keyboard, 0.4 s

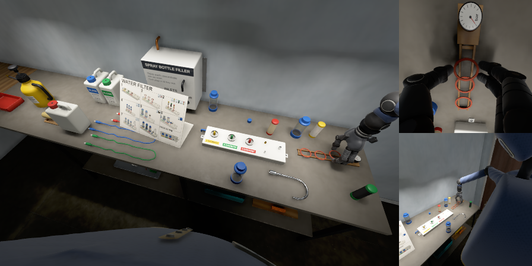R 712 789 461, 0 100 1, -22 1 -98, 53, tips 0 -38 176, 15 37 178, -15 38 178. Base. Camera 835, -1 80 61, 100 1 0

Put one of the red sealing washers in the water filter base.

> a88 r19 w17 q6 x15
